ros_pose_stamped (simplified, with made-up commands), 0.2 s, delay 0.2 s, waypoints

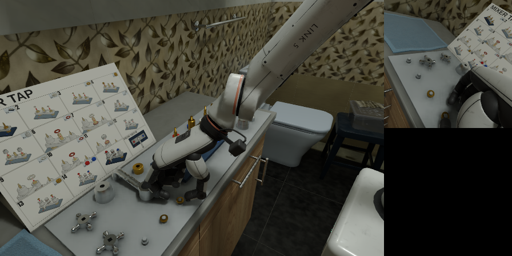R 487 271 21, -6 9 -99, 77 64 1, 17, tips 24 39 155, 24 94 156, 9 61 105, -14 57 93, -30 55 84. Base. Camera 192 515 453, 60 -61 -52, -72 -69 -2
pose: {position: {x: 0.4867, y: 0.2712, z: 0.0208}, orientation: {x: -0.425, y: -0.903, z: -0.029, w: 0.046}}
gripper: {position: 0.0172}
thumb: {thumb_x: 0.0239, thumb_y: 0.0394, thumb_z: 0.1549}
index: {index_x: 0.0242, index_y: 0.0944, index_z: 0.1563}
middle: {middle_x: 0.0091, middle_y: 0.0613, middle_z: 0.1050}
ring: {ring_x: -0.0139, ring_y: 0.0570, ring_z: 0.0934}
little: {little_x: -0.0305, little_y: 0.0553, little_z: 0.0843}
base: {forward: 0.0000, left: 0.0000, turn_left: 0.000}

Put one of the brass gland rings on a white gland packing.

pose: {position: {x: 0.4838, y: 0.2679, z: 0.0141}, orientation: {x: -0.425, y: -0.904, z: -0.029, w: 0.046}}
gripper: {position: 0.0101}
thumb: {thumb_x: 0.0239, thumb_y: 0.0444, thumb_z: 0.1549}
index: {index_x: 0.0243, index_y: 0.0882, index_z: 0.1564}
middle: {middle_x: 0.0091, middle_y: 0.0620, middle_z: 0.1042}
ring: {ring_x: -0.0140, ring_y: 0.0569, ring_z: 0.0934}
little: {little_x: -0.0295, little_y: 0.0552, little_z: 0.0840}
base: {forward: -0.0002, left: 0.0005, turn_left: 0.000}
